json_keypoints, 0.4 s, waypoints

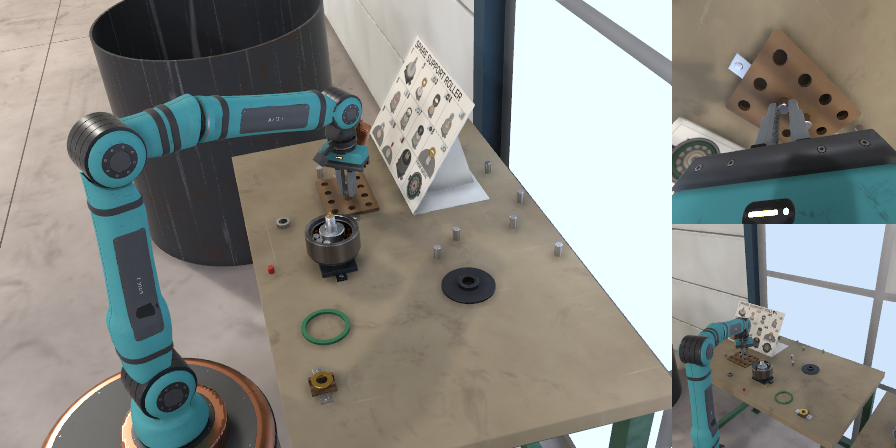R 584 254 35, 0 0 -100, -81 59 0, 15. Base. Camera 344 -1288 1063, 10 80 -59, 98 -20 -10
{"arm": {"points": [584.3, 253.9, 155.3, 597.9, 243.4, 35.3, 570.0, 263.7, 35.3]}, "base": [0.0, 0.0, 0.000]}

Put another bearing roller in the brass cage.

{"arm": {"points": [580.4, 247.3, 190.6, 589.2, 241.0, 70.7, 572.5, 252.9, 70.5]}, "base": [0.0, -0.2, 0.000]}
